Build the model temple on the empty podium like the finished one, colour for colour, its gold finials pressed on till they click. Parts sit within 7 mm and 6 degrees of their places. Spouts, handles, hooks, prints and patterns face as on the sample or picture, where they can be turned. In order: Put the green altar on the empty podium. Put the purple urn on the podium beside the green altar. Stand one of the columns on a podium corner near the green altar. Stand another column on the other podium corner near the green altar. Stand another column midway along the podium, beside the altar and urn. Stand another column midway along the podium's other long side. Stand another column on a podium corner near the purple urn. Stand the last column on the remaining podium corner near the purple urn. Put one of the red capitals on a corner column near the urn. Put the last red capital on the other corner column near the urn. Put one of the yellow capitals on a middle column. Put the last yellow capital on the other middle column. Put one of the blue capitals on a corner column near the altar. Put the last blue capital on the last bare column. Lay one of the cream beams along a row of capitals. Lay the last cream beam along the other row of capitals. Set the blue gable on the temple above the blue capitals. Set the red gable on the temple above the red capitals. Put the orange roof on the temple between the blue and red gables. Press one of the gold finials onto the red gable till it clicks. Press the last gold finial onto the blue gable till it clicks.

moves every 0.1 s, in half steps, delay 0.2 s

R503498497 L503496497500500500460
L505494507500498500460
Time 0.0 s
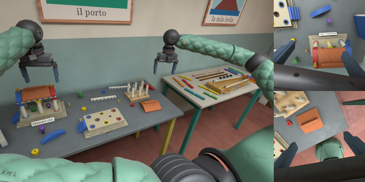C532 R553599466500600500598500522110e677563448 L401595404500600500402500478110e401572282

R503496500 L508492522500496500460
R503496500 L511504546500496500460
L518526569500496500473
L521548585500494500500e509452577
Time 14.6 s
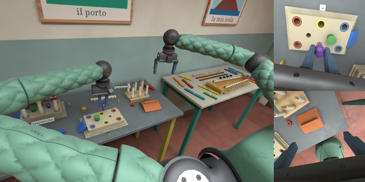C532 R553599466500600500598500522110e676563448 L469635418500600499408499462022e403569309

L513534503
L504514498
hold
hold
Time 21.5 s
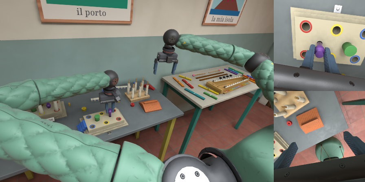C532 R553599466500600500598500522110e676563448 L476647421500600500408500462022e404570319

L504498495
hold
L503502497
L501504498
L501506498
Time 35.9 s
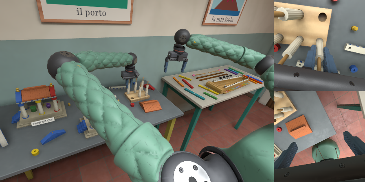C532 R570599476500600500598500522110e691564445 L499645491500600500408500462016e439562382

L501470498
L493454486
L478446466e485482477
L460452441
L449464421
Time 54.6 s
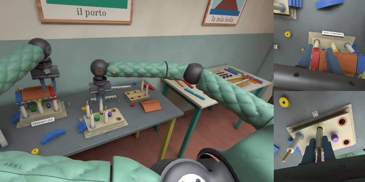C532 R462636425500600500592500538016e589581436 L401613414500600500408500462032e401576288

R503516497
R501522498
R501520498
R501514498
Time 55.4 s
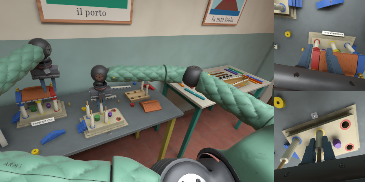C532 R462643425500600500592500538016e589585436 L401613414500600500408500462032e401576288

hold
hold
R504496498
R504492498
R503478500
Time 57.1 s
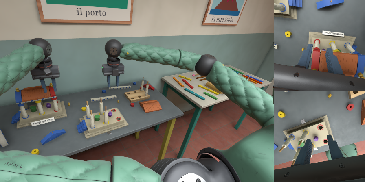C532 R479614441500600500592500538036e606570443 L401613414500600500408500462032e401576288

R584498575
R582498571
R583498572
R583496572
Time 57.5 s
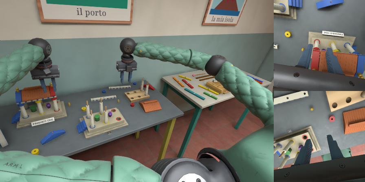C532 R497614457500600500592500538036e623571448 L401613414500600500408500462032e401576288

R582496573
R582498573
R582500573
R580514569e549512504
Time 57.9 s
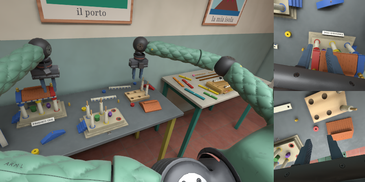C532 R514614473500600500592500538036e639572451 L401613414500600500408500462032e401576288

R571532562
R548560542
R526586522
R511602506
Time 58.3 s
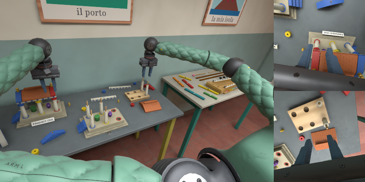C532 R530618488500600500592500538036e652575452 L401613414500600500408500462032e401577288

R504596501500500500500
R503578497
R503552497
R501524498
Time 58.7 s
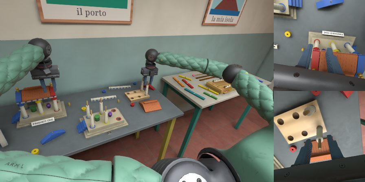C532 R533638491500600500592500538036e655585453 L401613414500600500408500462032e401577288

hold
hold
R503496497500500500464
hold
hold
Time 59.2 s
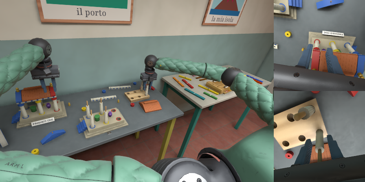C532 R533645491500600500592500538036e655589453 L401613414500600500408500462032e401577288

R503498500
R503494500
R503480500
R499464494
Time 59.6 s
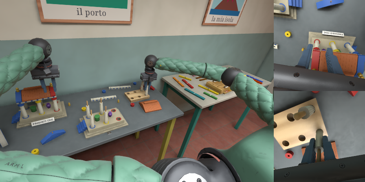C532 R533645491500600500592500538016e655589453 L401613414500600500408500462032e401577288

R491452480
R478448461
R464456437
R452470416
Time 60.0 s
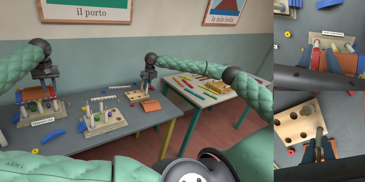C532 R533640489500600500592500538016e654586453 L401613414500600500408500462032e401577288

R448480410
R447484407
R447488407
R447488407
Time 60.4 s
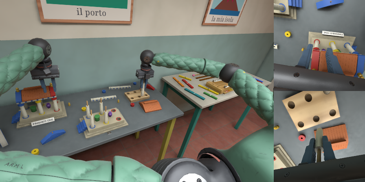C532 R523633474500600500592500538016e648583452 L401613414500600500408500462032e401577288

R449490408
R449490408
R447492407
R447492407
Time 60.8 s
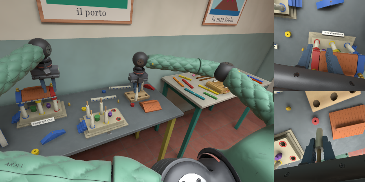C532 R512631455500600500592500538016e638581452 L401613414500600500408500462032e401577288

R449496408e431500487
R447498407e428498484
R449504411
R454510418
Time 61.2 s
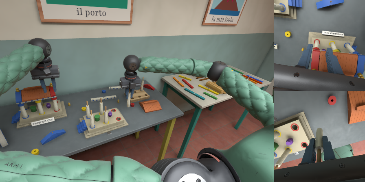C532 R500630435500600500592500538016e626580449 L401613414500600500408500462032e401576288

R466516438
R481520461
R494514482
hold
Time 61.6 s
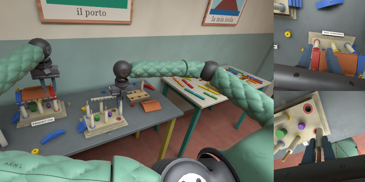C532 R490633418500600500592500538016e613580446 L401613414500600500408500462032e401576288

hold
hold
R503504500
R503512500500500503500
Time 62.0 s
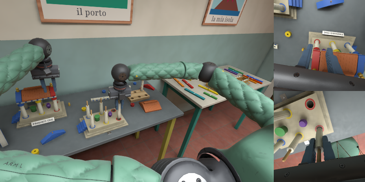C532 R489635416500600500592500538016e612582446 L401613414500600500408500462032e401576288

R503514500
R501512498
R503516497
R501522498
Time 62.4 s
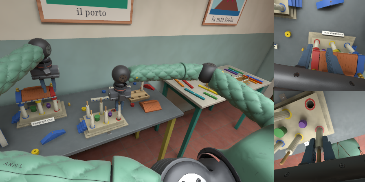C532 R489637416499600500592501538016e613583446 L401613414500600500408500462032e401576288

R501522498
R501514498
hold
hold
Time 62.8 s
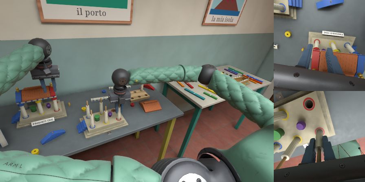C532 R489642416499600500592501538016e612586446 L401613414500600500408500462032e401576288

hold
R503498500500500500520
hold
hold
hold
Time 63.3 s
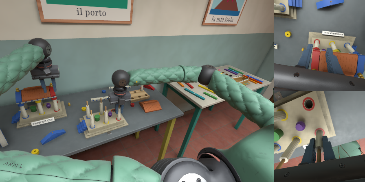C532 R489643416499600500592501538016e612586446 L401613414500600500408500462032e401576288

R501494498
R501478498
R503458497
R503430497
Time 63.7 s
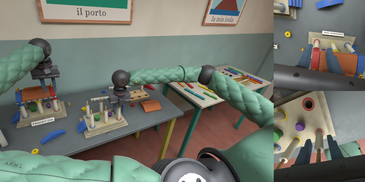C532 R489643416499600500592501538036e612586446 L401613414500600500408500462032e401576288

R503406500
R507396511
R514398527
R525422554
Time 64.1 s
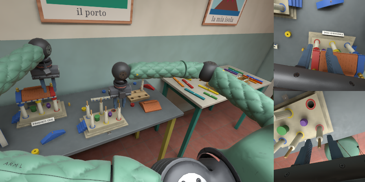C532 R489630416499600500592501538036e613579446 L401613414500600500408500462032e401576288

R536454579
R542476597
R543492598
R542498597
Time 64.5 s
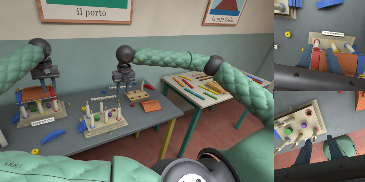C532 R493614427499600500592501538036e619571447 L401613414500600500408500462032e401576288

R543498598
R543496601
R543498598
R543498598
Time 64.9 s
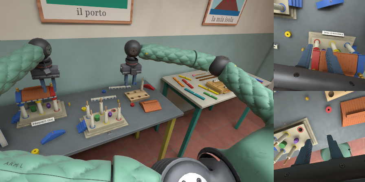C532 R502614449499600500592501538036e629572449 L401613414500600500408500462032e401576288

R542498600
R542496600
R543498598
R543498598
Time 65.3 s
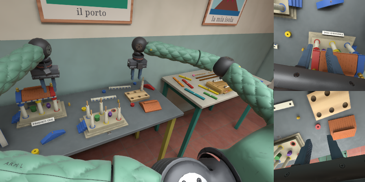C532 R511614470499600500592501538036e636573451 L401613414500600500408500462032e401576288

R545500600
R541514594
R538534586
R525562557501500498500
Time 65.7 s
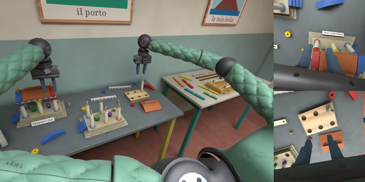C532 R519614492499600500592501538036e640574451 L401613414500600500408500462032e401576288

R515586528
R505600509
R503596500
R503578497
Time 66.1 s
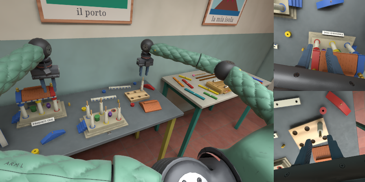C532 R525627505500600500592500538036e640581452 L401613414500600500408500462032e401576288

R503554497
R501522498
R501508498
R501496498
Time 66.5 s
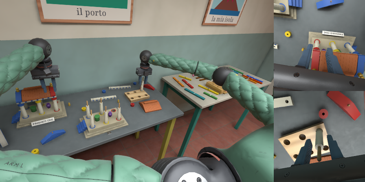C532 R525644506500600500592500538036e641589452 L401613414500600500408500462032e401576288

hold
R501496498500500500464
hold
hold
hold
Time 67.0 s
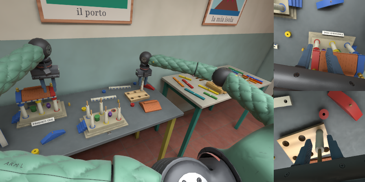C532 R525645506500600500592500538036e641590452 L401613414500600500408500462032e401576288

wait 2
R503494497
R503478497
R499458494
R486448473
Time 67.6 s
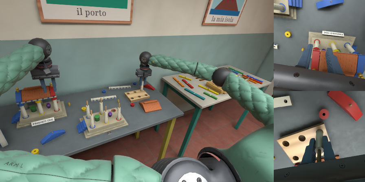C532 R525645506500600500592500538016e641590452 L401613414500600500408500462032e401576288

R471448447
R453458422
R443470409
R441482405
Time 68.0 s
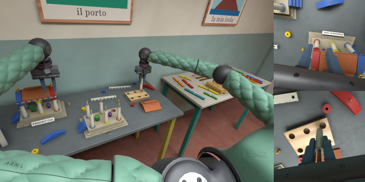C532 R522636500500600500592500538016e640585452 L401613414500600500408500462032e401576288

R440484403
R440488400
R440490400
R440490400
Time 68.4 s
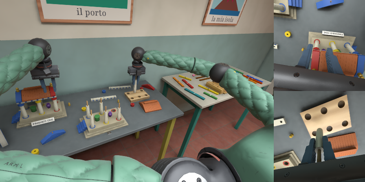C532 R509632481500600500592500538016e633583451 L401613414500600500408500462032e401576288

R440490403
R438494399
R438496399
R440502400
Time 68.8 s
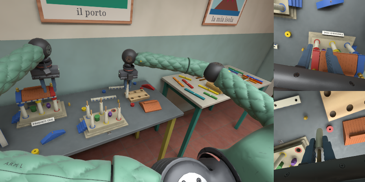C532 R496630460500600500592500538016e622582449 L401613414500600500408500462032e401576288

R445508410
R459516430
R476520457
R489514478
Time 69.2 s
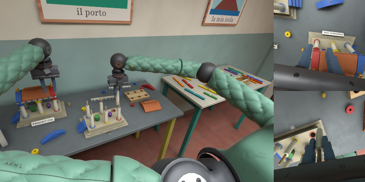C532 R483632440500600500592500538016e609582445 L401613414500600500408500462032e401576288

hold
hold
R503504500500500503500
R503512500
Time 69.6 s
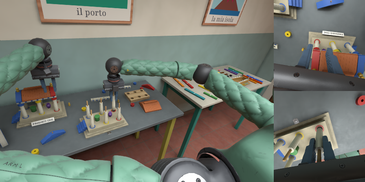C532 R479635434500600500592500538016e605584444 L401613414500600500408500462032e401576288

R503514500
R503512500
R501516498
R503522497
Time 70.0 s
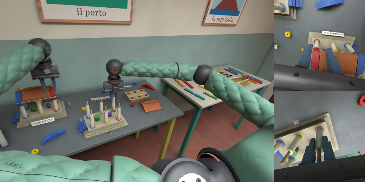C532 R479637434499600500592501538016e606586444 L401613414500600500408500462032e401576288

R503520497
R503514500
R501506498
hold
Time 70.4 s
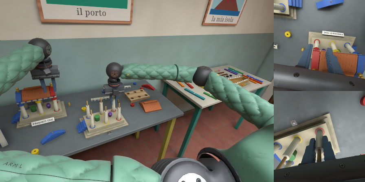C532 R479642434499600500592501538016e606588444 L401613414500600500408500462032e401576288

hold
R503496500499500502529
hold
hold
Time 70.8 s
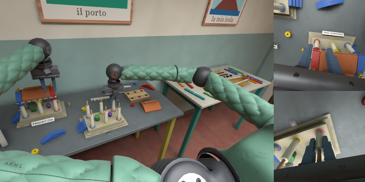C532 R479643434499600500592500538016e606588444 L401613414500600500408500462032e401576288

hold
hold
hold
R503494497
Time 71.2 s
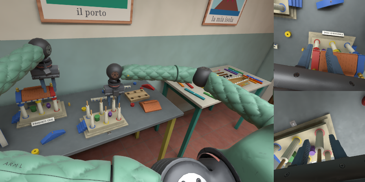C532 R479643434499600500592501538045e606589444 L401613414500600500408500462032e401576288

R503480497
R501462498
R501432498
R503410500
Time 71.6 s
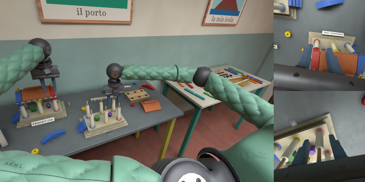C532 R479642434499600500592501538045e606588444 L401613414500600500408500462032e401576288

R511400506
R521408515
R538442532501500498500
R554484545
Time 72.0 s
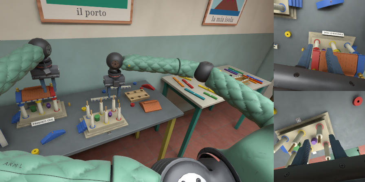C532 R480626435499600500592501538045e607579444 L401613414500600500408500462032e401576288

R562524554
R560552553
R559570551
R557574547
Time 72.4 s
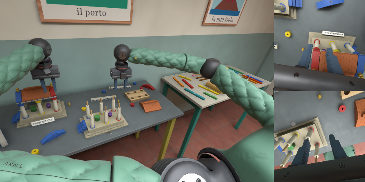C532 R489621444499600500592501538045e616577447 L401613414500600500408500462032e401576288

R554576545
R551578542
R543582536
R535582529
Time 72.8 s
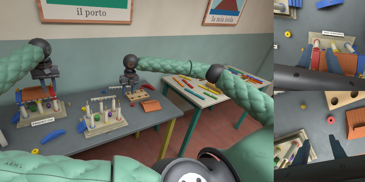C532 R501637454499600500592500538045e628586450 L401613414500600500408500462032e401576288

R522566518
R514548509
R504522501
hold
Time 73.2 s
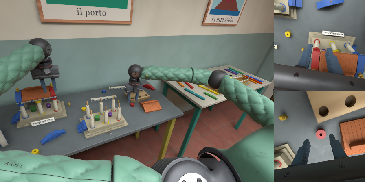C532 R508654461500600500592500538045e635595451 L401613414500600500408500462032e401576288

R501496498
hold
R503500500
R501510498
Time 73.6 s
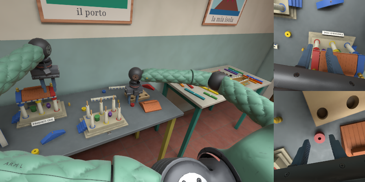C532 R509657461500600500592500538045e635597451 L401613414500600500408500462032e401576288

R503520497
R503522497
R503518500
hold
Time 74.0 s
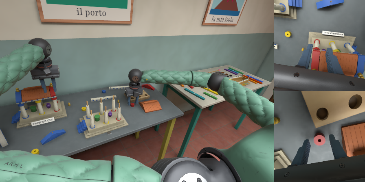C532 R509660461500600500592500538045e635598451 L401613414500600500408500462032e401576288

R501500498
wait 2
R503496500500500500460
R503496500500500500460
R501496498500500500460
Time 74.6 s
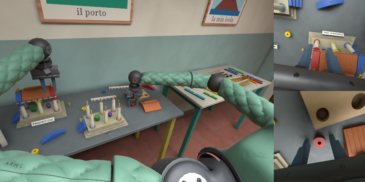C532 R509663461500600500592500538045e635599451 L401613414500600500408500462032e401576288

R501496498500500500461
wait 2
R501494498
R501480498
R501458498
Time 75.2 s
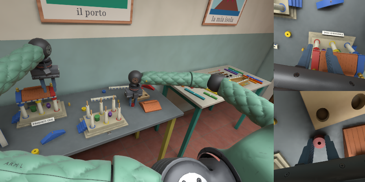C532 R509663461500600500592500538026e635599451 L401613414500600500408500462032e401576288

R497428495
R490406487
R481396476
R472398469
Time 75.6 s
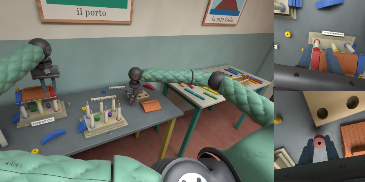C532 R508655461500600500592500538026e635595451 L401613414500600500408500462032e401576288

R456406459
R447418448
R438430440
R433442434
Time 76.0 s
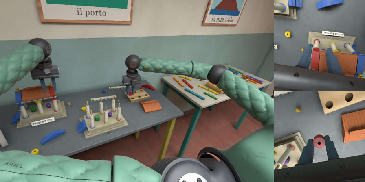C532 R502634455500600500592500538026e629584450 L401613414500600500408500462032e401576288

R430454431
R433466434
R450488451
R468506466
